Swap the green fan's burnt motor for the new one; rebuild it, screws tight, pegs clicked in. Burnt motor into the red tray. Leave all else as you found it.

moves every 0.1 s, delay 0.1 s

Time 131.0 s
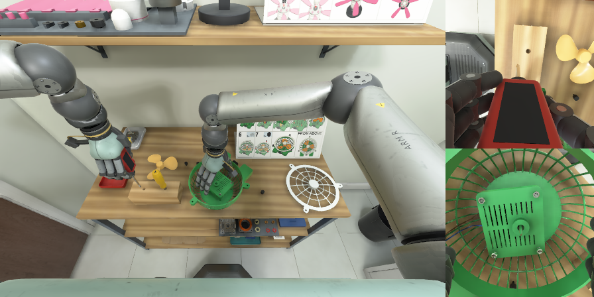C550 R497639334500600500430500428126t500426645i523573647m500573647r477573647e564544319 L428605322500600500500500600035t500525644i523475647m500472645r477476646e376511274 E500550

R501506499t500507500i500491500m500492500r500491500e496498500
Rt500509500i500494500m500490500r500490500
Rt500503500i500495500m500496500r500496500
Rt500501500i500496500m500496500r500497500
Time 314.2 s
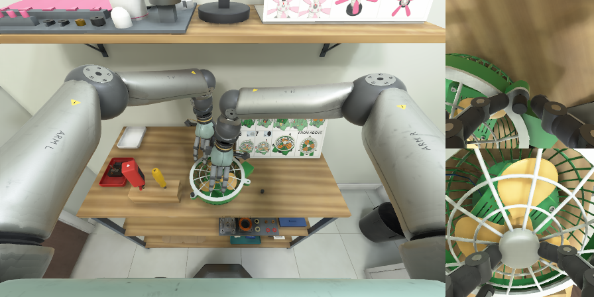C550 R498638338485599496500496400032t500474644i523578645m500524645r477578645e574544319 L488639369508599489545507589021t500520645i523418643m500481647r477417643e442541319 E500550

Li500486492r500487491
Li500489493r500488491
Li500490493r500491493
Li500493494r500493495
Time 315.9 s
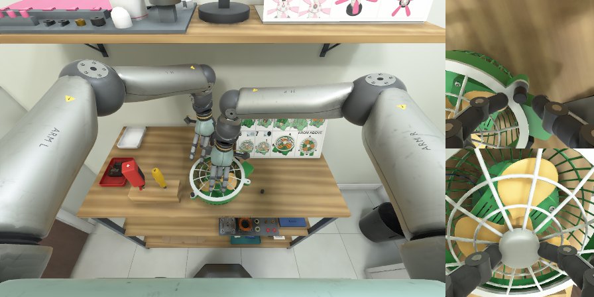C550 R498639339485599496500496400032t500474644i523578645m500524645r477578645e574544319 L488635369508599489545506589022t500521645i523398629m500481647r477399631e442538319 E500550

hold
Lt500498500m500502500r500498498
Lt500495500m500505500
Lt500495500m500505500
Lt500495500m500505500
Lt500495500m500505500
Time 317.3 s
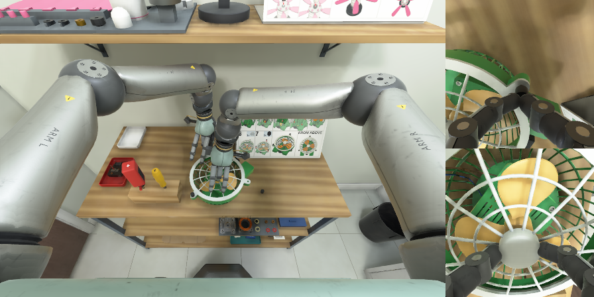C550 R498639338485599496500496400032t500474644i523578645m500524645r477578645e574544319 L488635369508599489545507589000t500508645i523398630m500494647r477400632e442538319 E500550

Lt500494498i500506505m500510496
Lr500499499
hold
R500512498 L499503499
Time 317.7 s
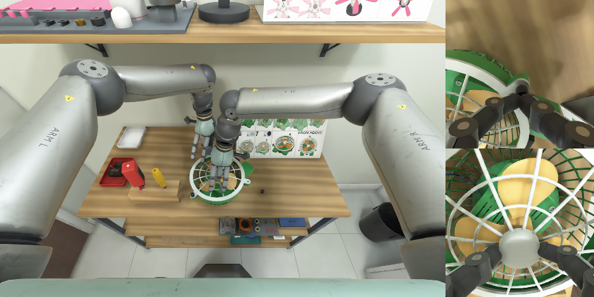C550 R498639338485599496500496400032t500474644i523578645m500524645r477578645e574544319 L488635369508599489545507589000t500508645i523404635m500494647r477402634e442538319 E500550

L499506499r500501500
L499508499t500494497r500502501
L499511499r500502502
L499513498499501500500r500501501
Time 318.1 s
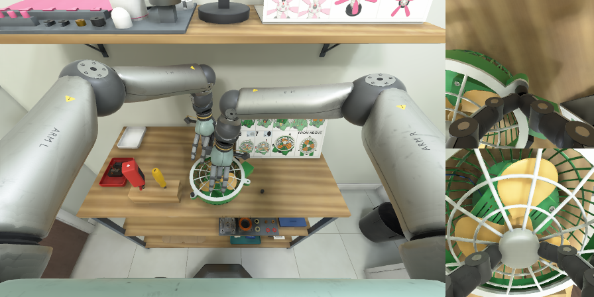C550 R498639339485599496500496400032t500474644i523578645m500524645r477578645e574544319 L488636370508599489545506589000t500508645i523405635m500494647r477403634e442539320 E500550

L499515498
Lr500499499
hold
hold
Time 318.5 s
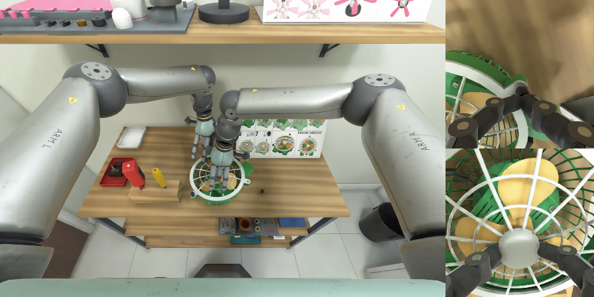C550 R498639339485599496500496400032t500474644i523578645m500524645r477578645e573545319 L488636370508599489546506589000t500510645i523405635m500496646r477407637e442539320 E500550

R500515498 L499515497
R500517498 L499516497
hold
hold
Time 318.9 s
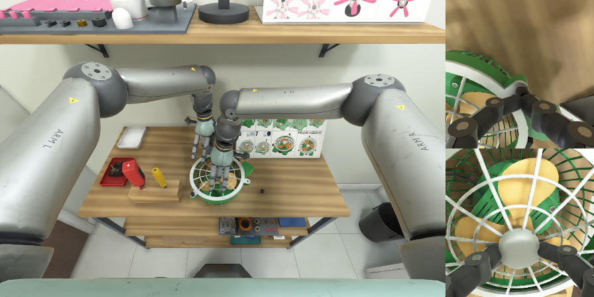C550 R498639340485599496500496400032t500474644i523578645m500524645r477578645e573545320 L488636371508599490546505589000t500510645i523405635m500496645r477404635e443540321 E500550

L499518497
R500517498 L499520497
hold
hold
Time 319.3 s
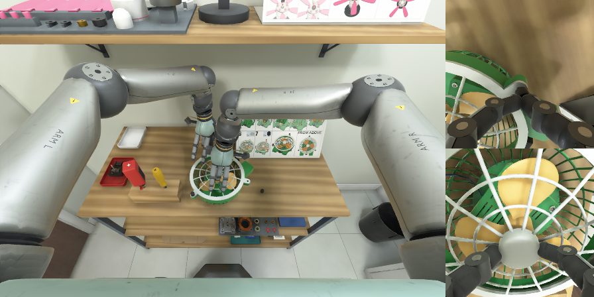C550 R498639340485599496500496400032t500474644i523578645m500524645r477578645e573545320 L488637371509599490546505589000t500510645i523405635m500495645r477404635e443540321 E500550

R500518498 L499521497
R500519498 L499522497
hold
R500519498500499499500
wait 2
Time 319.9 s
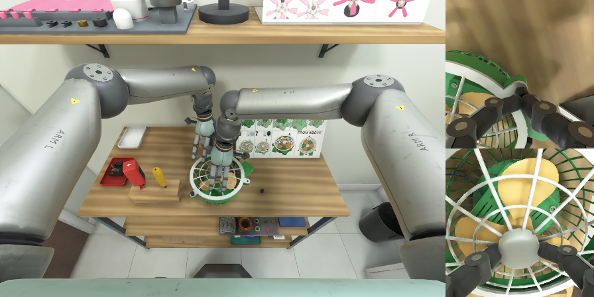C550 R497639340484599496500496400032t500474644i523578645m500524645r477578645e573545321 L488637371509599490546505589000t500510645i523405635m500495645r477404635e443540321 E500550

L498518497
L498514496
R500517498 L498510496
R500514498 L498507496
hold
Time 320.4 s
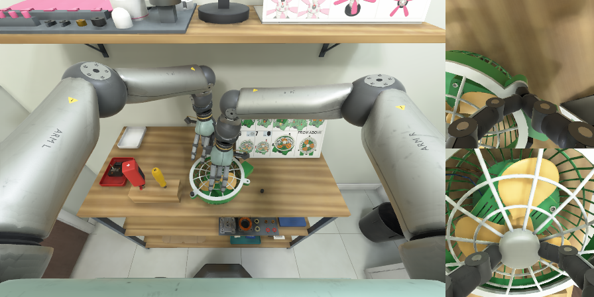C550 R497639339485599496500496400032t500474644i523578645m500524645r477578645e574545319 L488636370508599489546506589000t500510645i523405635m500496645r477404635e442539320 E500550

hold
L499506496
R500513498 L498505495
R500508498 L498505495
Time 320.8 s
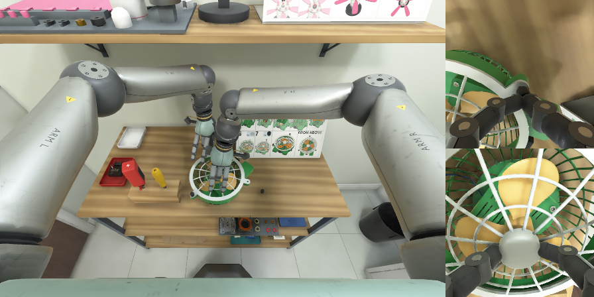C550 R497639339485599496500496400032t500474644i523578645m500524645r477578645e574545319 L488636369508599489546506589000t500511645i523405635m500497646r477404635e441539320 E500550

R500503498 L497505495
R500503498
R500503498
hold
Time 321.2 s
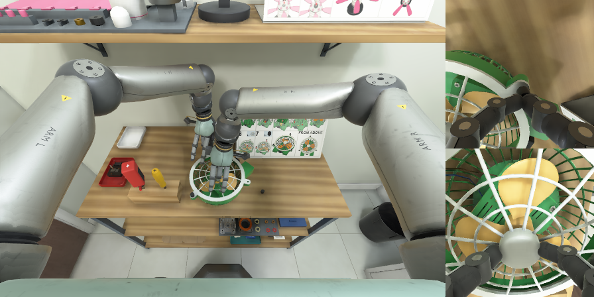C550 R498638338485599496500496400032t500474644i523578645m500524645r477578645e574544318 L488636368508599489546506589000t500511645i523405635m500497646r477404635e440538319 E500550

hold
L498505495
L498504495
L499503495
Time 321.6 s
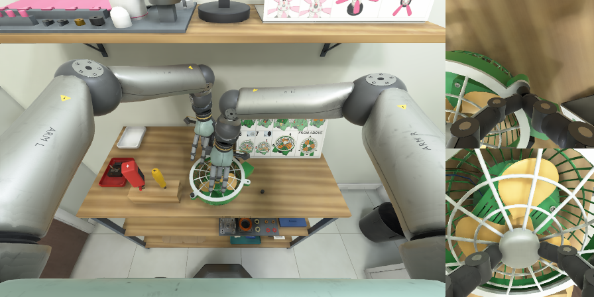C550 R498638338485599496500496400032t500474644i523578645m500524645r477578645e574544318 L488636368508599489546506589000t500511645i523405635m500497646r477404635e440538319 E500550

L499502496
L499501497
L499501497
L499499497
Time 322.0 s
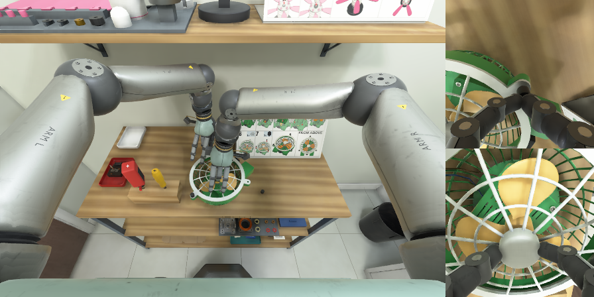C550 R498638338485599496500496400032t500474644i523578645m500524645r477578645e574544318 L488635368508599489546506589000t500510645i523405635m500496647r477404635e440538318 E500550

L499498498
hold
Lm500509495
Lt500492497m500510495
Lt500491496i500501501m500511494r500499499
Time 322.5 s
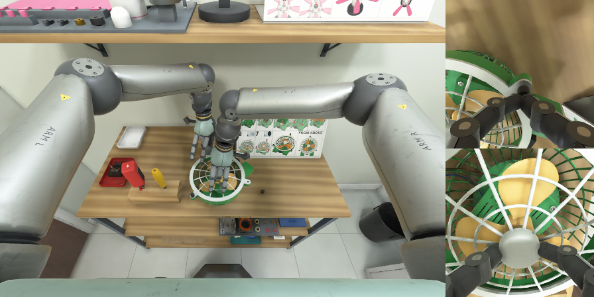C550 R498638338485599496500496400032t500474644i523578645m500524645r477578645e574544318 L488635368508599488546507589000t500508645i523406636m500496647r477405636e441538318 E500550

Lt500490496i500502501m500513494
Li500501501m500514493r500499499
L500500498t500489495i500501500m500515492
L501500498t500495498i500507504m500507497r500503502
Lt500497499i500504502m500504498r500501501
Li500504502m500504498r500499499
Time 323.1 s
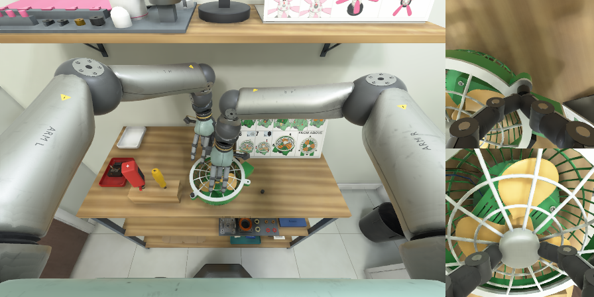C550 R498638338485599496500496400032t500474644i523578645m500524645r477578645e574544318 L488635368508599488546507589000t500508645i523411639m500495647r477409639e441538318 E500550

Lt500498498i500500501r500496497
Li500499500r500496497
R500502498 Lt500499498i500498499m500502498
R500501497 L500500500499500501500t500506500i500494496m500494500r500496497
R500500497 L501499500498500501500t500513500i500491493m500485500r500496497
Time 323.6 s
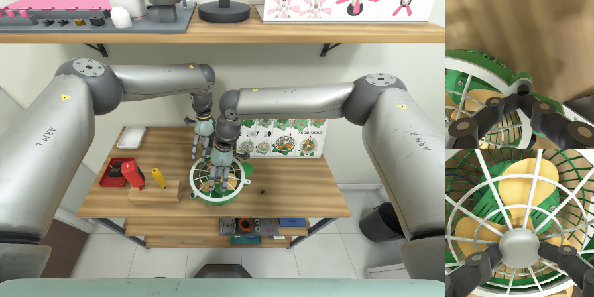C550 R498638338485599496500496400032t500474644i523578645m500524645r477578645e574544318 L488635368508599488546507589000t500509644i523410639m500495646r477407637e441538318 E500550

L501499499t500515501i500491493m500483501r500496497
Lt500511500i500492494r500496496
Lt500506500m500494500r500496496
hold
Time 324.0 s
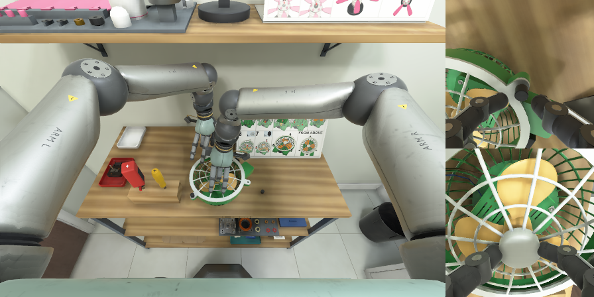C550 R498638337485599496500496400032t500474644i523578645m500524645r477578645e574544318 L488635368507599486546509588025t500522645i523400631m500479647r477403634e443538318 E500550

Lr500494494
hold
L500502499t500499500m500501500
L500506499
L500509499
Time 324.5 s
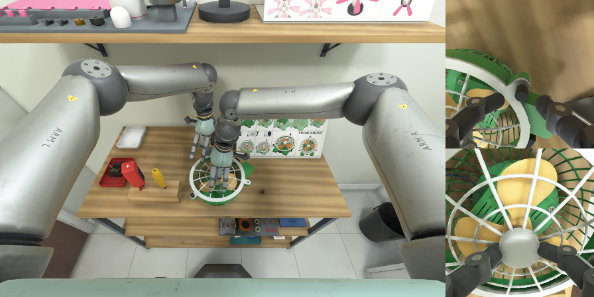C550 R498638337486599496500496400032t500474644i523578645m500524645r477578645e574544318 L488636368507599486546509588028t500524645i523399630m500478647r477402634e444539318 E500550

L500508499
L500505499
L500502498
hold
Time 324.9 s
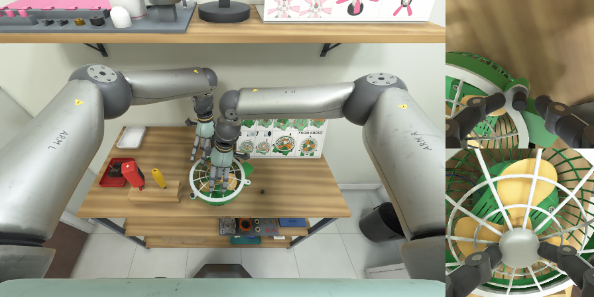C550 R498638337486599496500496400032t500474644i523578645m500524645r477578645e574544318 L489639368507599486546509588027t500523645i523399630m500478647r477402633e444541319 E500550

hold
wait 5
R500506499 L500498498t500497500m500503500
R500511498 Lt500495500m500505500
R500511498 L500499498m500505500
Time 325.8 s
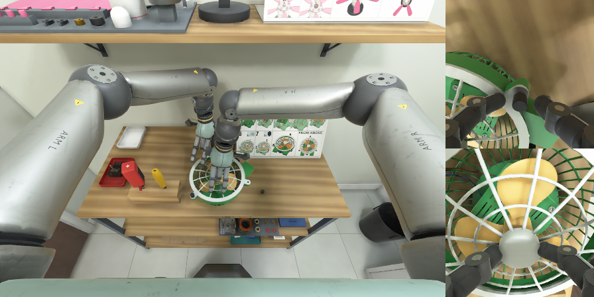C550 R498638337485599496500496400032t500474644i523578645m500524645r477578645e574544318 L489639368507599487546509588026t500523645i523399630m500479647r477402633e444541319 E500550

Lt500495500m500505500
Lt500495500m500505500
Lm500505500
R500511498 Lt500501500m500505500
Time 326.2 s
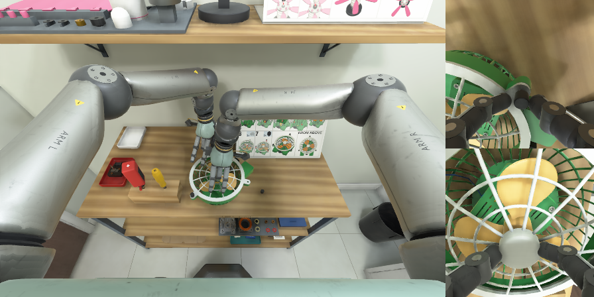C550 R498639338485599496500496400032t500474644i523578645m500524645r477578645e574545319 L489639368507599487546509588015t500517645i523399630m500485647r477402633e444541319 E500550

Lt500499500m500501500
Lt500488495i500501500m500518492r500497497
Lt500476488i500503503m500533479r500499500
L499500501t500468481i500506505m500543468r500503502
Lt500470482i500506505r500505504
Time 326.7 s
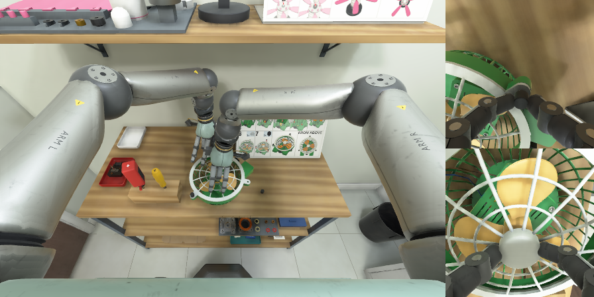C550 R498639338485599496500496400032t500474644i523578645m500524645r477578645e574545319 L489639368507599487546509588008t500515644i523402633m500489646r477403634e444541319 E500550

Li500506505r500507505
Lt500471483i500506504r500507505
hold
Li500503502r500505503
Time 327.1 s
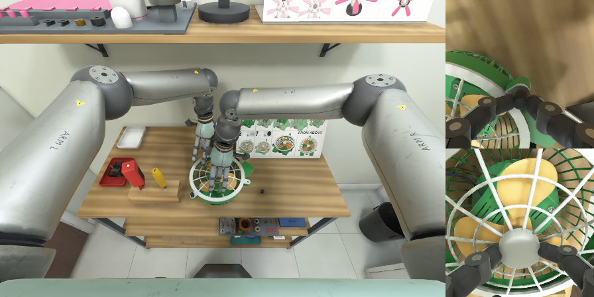C550 R498639338485599496500496400032t500474644i523578645m500524645r477578645e574545319 L489639368507599486546509588007t500514643i523409638m500489646r477409639e445541319 E500550

Lt500485493i500500501m500524487r500501501
Lt500500499i500498499m500501500r500498498
Lt500501500m500500501
Lm500500499
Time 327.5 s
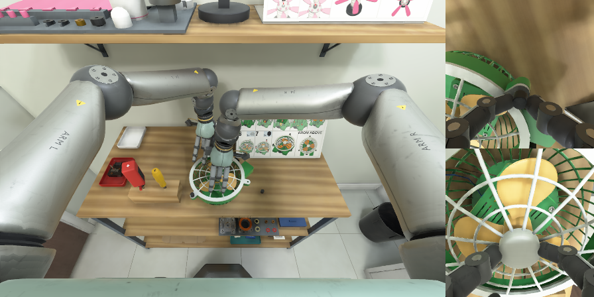C550 R498639338485599496500496400032t500474644i523578645m500524645r477578645e574545319 L489639369507599487546509588011t500515644i523409639m500487647r477412641e445541319 E500550

L499500500t500501500m500501499r500498499
Lm500500499r500498499
Lt500503500m500499500
Lr500496497
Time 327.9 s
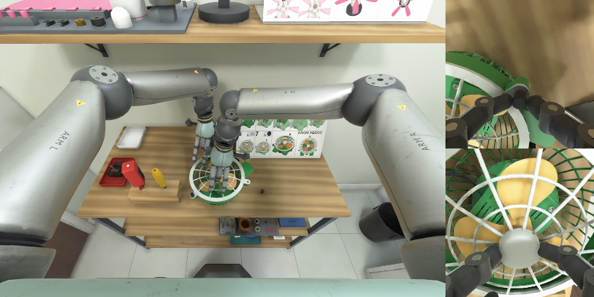C550 R498639338485599496500496400032t500474644i523578645m500524645r477578645e574545319 L488639369507599487546509588015t500518644i523409639m500485646r477412641e445541319 E500550

Lt500501500m500499499
hold
Lt500499500r500496497
hold
Li500497498m500498501r500492495
L498501500t500501501i500495496r500494496
Lt500502501m500498501r500488491
Lt500502501i500496497r500491493
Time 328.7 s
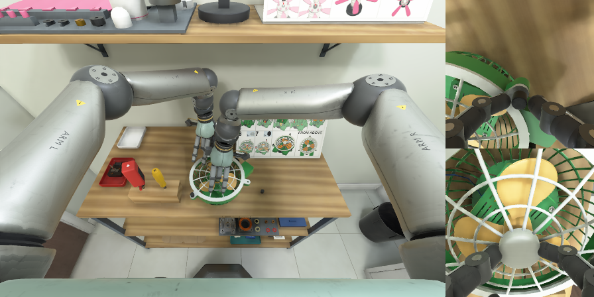C550 R498639338485599496500496400032t500474644i523578645m500524645r477578645e574545319 L488639369507599487546509588017t500518644i523407637m500483646r477408638e445541319 E500550

Li500495496m500499500r500495496
Li500496497r500496496
Lt500501500i500496497r500496496
L499500500t500497500i500493494m500504500
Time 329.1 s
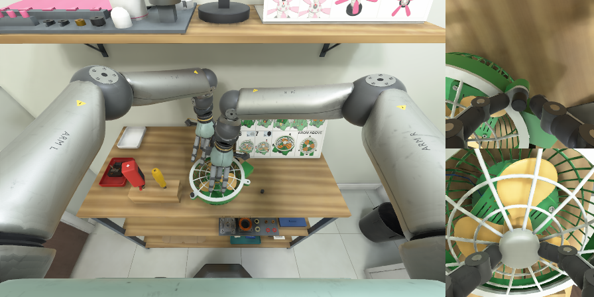C550 R498639338485599496500496400032t500474644i523578645m500524645r477578645e574545319 L488639369507599487546509588019t500519645i523404635m500482646r477401632e445541319 E500550

Lt500495500m500505500
Li500496496
Lt500495500m500505500
Lt500499500m500501500
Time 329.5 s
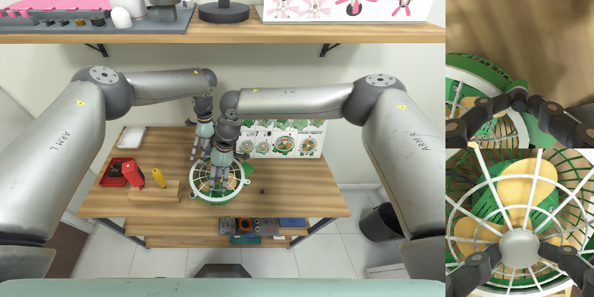C550 R498639338485599496500496400032t500474644i523578645m500524645r477578645e574545319 L488639369507599487546509588013t500516645i523398630m500485647r477398629e445541319 E500550

Lt500489495i500502502m500518492r500503502
Lt500477488i500505504m500535479r500505504
Lt500470481i500506505m500544467r500506505
Li500506505m500543469r500506505
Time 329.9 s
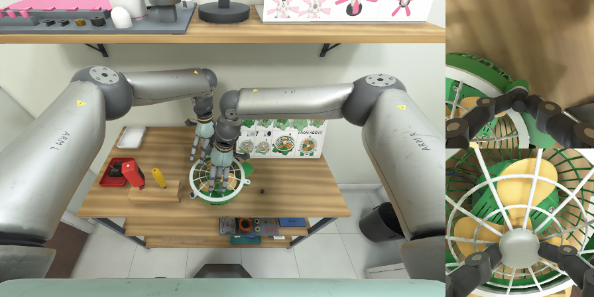C550 R498639338485599496500496400032t500474644i523578645m500524645r477578645e574545319 L488639369507599487546509588009t500514644i523400631m500487646r477400631e445541319 E500550

Lt500473484i500506505m500541472r500506505
Lt500479489i500507505m500534479r500507505
Lt500484493i500507505m500527486r500507504
Lt500488495i500507504m500522489r500507504
